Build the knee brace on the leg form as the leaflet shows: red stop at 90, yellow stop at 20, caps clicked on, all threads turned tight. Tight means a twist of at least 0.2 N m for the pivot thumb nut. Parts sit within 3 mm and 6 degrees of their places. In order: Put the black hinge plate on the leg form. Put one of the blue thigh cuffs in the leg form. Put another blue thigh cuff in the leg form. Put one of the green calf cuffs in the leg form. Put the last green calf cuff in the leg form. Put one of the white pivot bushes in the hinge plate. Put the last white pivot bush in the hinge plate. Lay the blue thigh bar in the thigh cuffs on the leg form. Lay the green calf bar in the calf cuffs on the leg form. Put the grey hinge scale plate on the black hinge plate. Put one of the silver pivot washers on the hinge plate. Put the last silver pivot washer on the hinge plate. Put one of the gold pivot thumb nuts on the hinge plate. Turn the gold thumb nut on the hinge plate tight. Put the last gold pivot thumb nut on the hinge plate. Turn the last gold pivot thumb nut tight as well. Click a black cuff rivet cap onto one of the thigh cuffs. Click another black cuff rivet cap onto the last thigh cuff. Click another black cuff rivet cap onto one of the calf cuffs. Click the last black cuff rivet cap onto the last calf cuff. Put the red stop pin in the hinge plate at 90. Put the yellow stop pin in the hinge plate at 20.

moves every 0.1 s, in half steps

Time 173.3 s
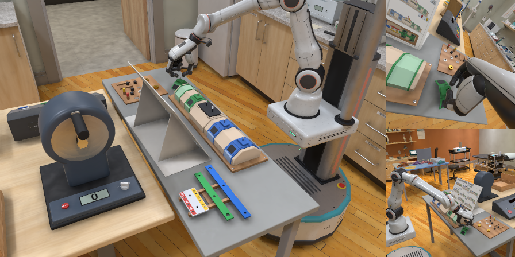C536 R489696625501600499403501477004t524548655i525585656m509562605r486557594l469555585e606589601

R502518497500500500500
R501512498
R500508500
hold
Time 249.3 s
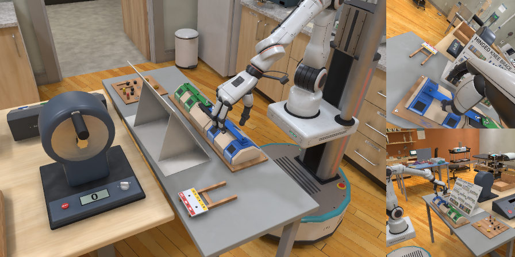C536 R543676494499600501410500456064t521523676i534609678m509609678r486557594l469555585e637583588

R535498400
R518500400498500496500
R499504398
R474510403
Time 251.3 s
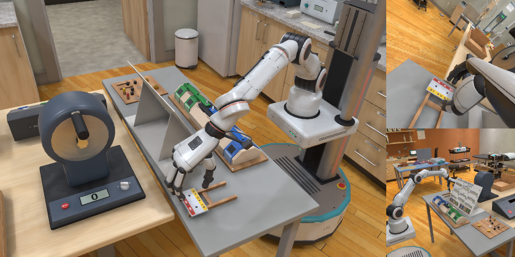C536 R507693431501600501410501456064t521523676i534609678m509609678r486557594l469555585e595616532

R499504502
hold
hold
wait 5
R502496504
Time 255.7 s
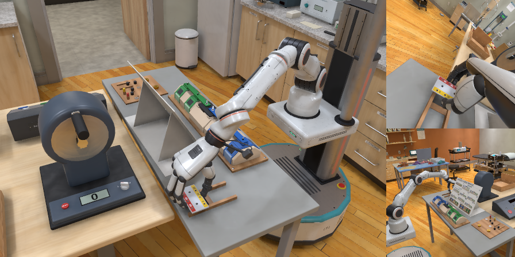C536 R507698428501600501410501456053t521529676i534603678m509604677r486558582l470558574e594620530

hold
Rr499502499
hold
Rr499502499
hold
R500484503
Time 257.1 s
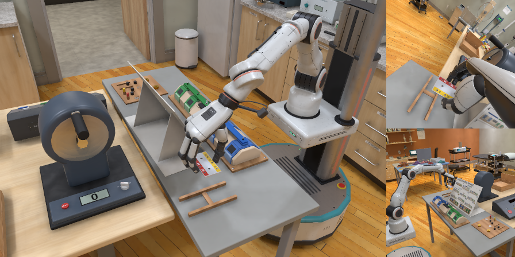C536 R517674444500600500411500455053t521529676i534603678m509604677r485561580l469559572e605601544

R558494594
R557496595500500497500
R556498597
R549498599502500497500
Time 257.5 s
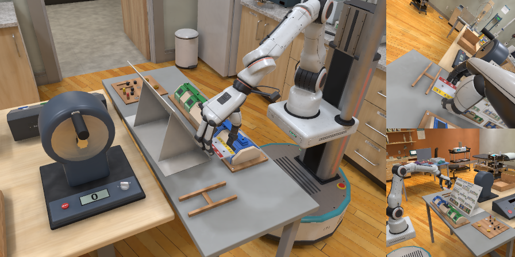C536 R528673462500600498411500455053t521529676i534603678m509604677r485561580l469559572e618589563

R541500604
R529500607
R514498611
R500498613
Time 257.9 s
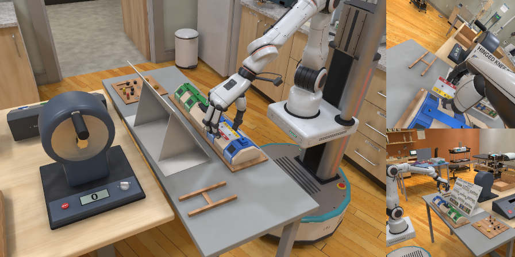C536 R535673488501600499411500455053t521529676i534603678m509604677r485561580l469559572e629583579

R487500614502498497500
R479500608
R475498607
R476498606
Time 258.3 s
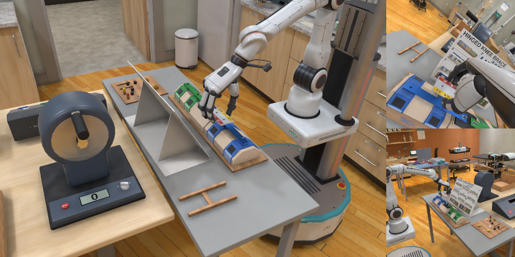C536 R531673508502600499411501454053t521529676i534603678m509604677r485561580l469559572e638583588

R478500600
R480500589
R482500580
R483500572
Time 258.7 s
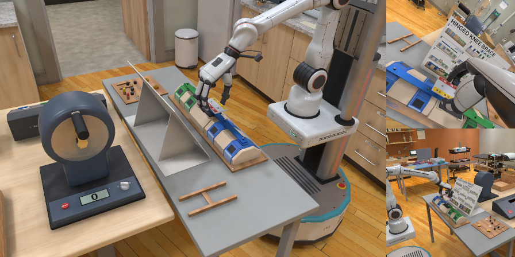C536 R526673529503600499411502454053t521529676i534603678m509604677r485561580l469559572e643583590

R485502563
R488504555
R490506545503500500500
R492508536
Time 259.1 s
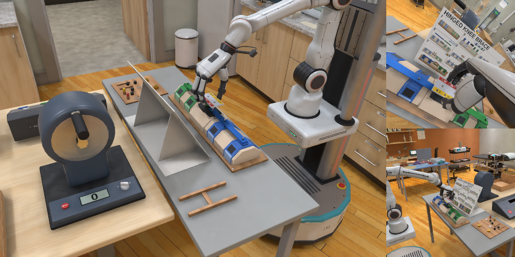C536 R524674540503600499411502454053t521529676i534603678m509604677r485561580l469559572e645583590

R494510525
R497510518
R500508507
R500506503
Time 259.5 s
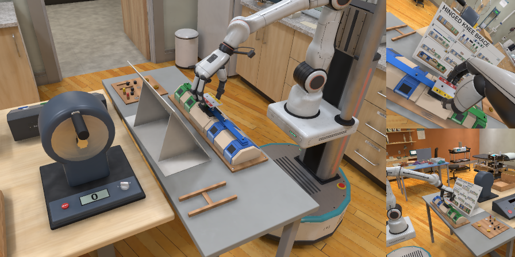C536 R523677543503600500411503454053t521529676i534603678m509604677r485561580l469559572e644583590

R500502500
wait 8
R500500500
hold
hold
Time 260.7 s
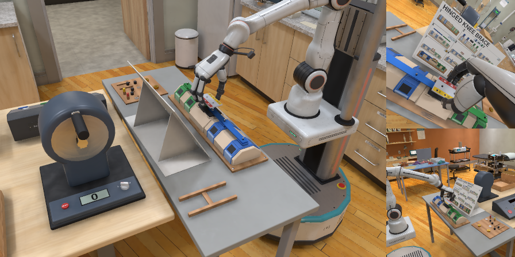C536 R523677543503600500411503454053t521529676i534603678m509604677r485561580l469559572e644583590

R502500501
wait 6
R500504500
R503508500497500500500
R503508500
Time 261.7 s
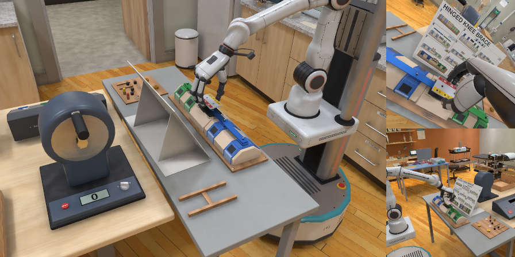C536 R523678543503600499411502454053t521529676i534603678m509604677r485561580l469559572e644583590

R502506501t502514497i499493499m499494499
R499506502
R499508502
hold
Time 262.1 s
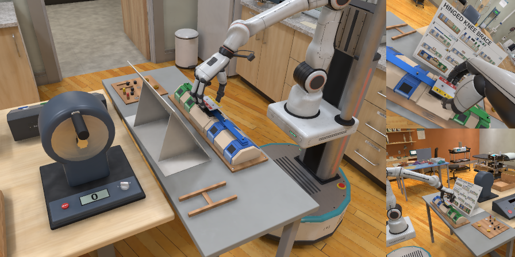C536 R523680543503600499411502454053t522529676i534604678m509604678r485561580l469559572e643583589

hold
hold
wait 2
R502506501502498501500
R502512501500496503500
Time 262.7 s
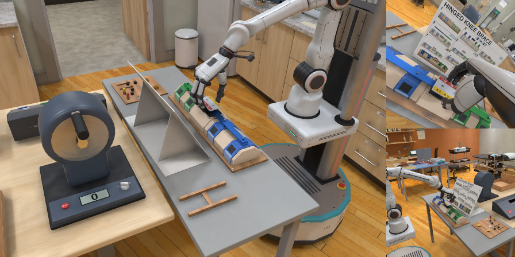C536 R523681543503600499412502453053t522529676i534604678m509604678r485561580l469559572e643583589

R503514500
R502510501
R502508501
R502506501t500510499i499494499m500495499
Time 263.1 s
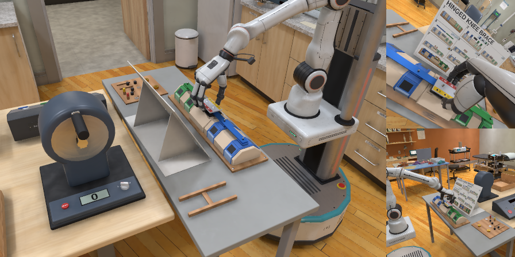C536 R523683543502600499412501452053t522529676i534604678m509604678r485561580l469559572e643583589

Rt500503500i500498500m500498500
Rt500499500i500501500m500501500
Ri500501500
Rt500499500i500502500m500502500
Rt500498500i500502500m500503500
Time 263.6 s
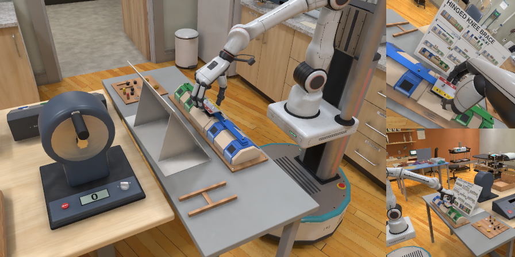C536 R524684543502600499412501452057t522527676i534606678m509606678r485561580l469559572e643583589

Rt500497500i500503500
Rt500498500i500502500m500502500r500499502l500499502
Rr501496504
Rt500499500m500501500r500498508l501497507
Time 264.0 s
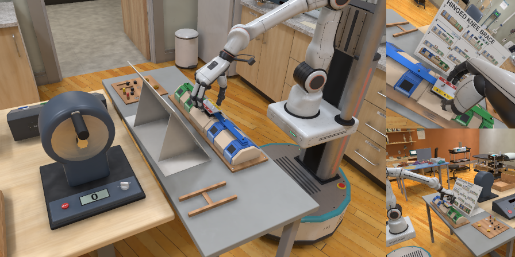C536 R524684543502600499412501452062t522525676i534608678m509608678r486559582l469558574e643583589

Rr500499506l501499504
Rr500500504l501498507
Rr500500503l501499506
R499498502i500501500r500500503l501498504
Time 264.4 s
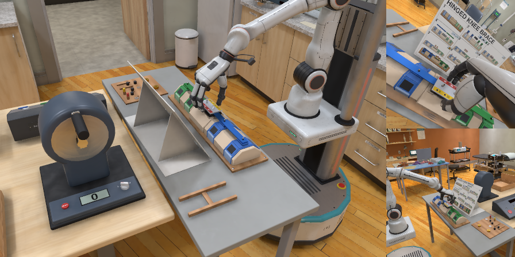C536 R524684543502600499412501452063t522524676i534608678m509609678r486557589l470555582e643583589

R500484500r500500503l501500502
R500472500r500500503
R502468501r500500503
R502476501
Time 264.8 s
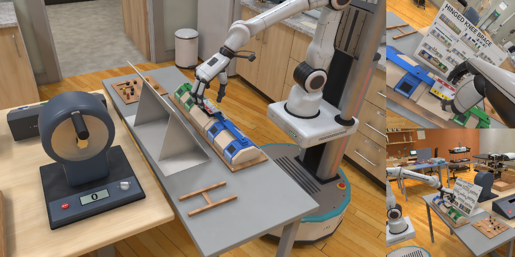C536 R524679543502600499412501452063t522524676i534609678m509609678r486557593l470555584e644583590

R500486500
R500494500
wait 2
Rt500498501i500502501m500499500
Rt499490502i497512502m499485493
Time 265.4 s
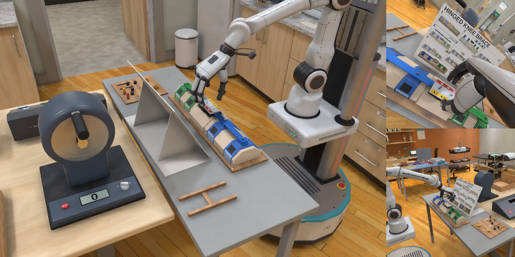C536 R524677543502600499412501452064t522524676i534610678m509609678r486557594l470555584e645583590

Rt500477502i494523502m498464471
Rt500470499i490531498m500457444
Rt501475497i492520497m501475447
Rt500483497i494513496m502493465
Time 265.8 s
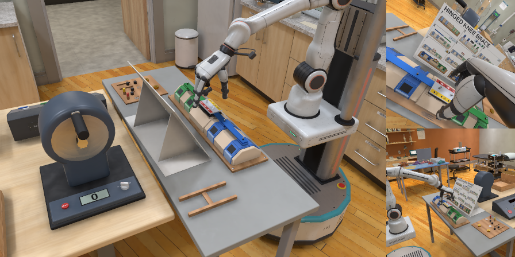C536 R524677543502600499412501452089t521492677i524642678m508563622r486557594l470555584e645583590

Ri498506498m501499485
Rm500499493
Rm500499497
hold
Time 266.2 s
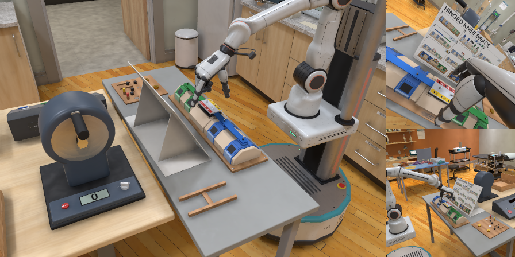C536 R524677543502600499412501452100t521484675i522649676m509562606r486557594l470555584e645583590

hold
R493482507t500508502i500490502
R481468513t500514502i500484502
R460468525t500515501i500484501
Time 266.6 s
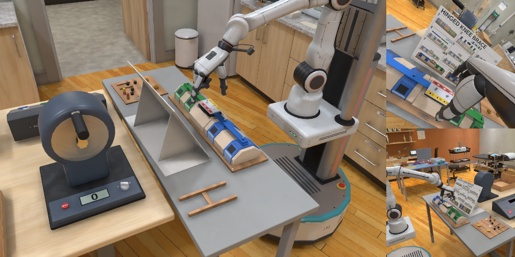C536 R521673545501600499412501452081t522495677i522634678m509562606r486557594l470555584e644583589

R440482536502498501500t500511500i500488500
R423490546t500509500i500489500
R414494551500498500500t500511500i500488500
R409498555500496500500t500510500i500488500
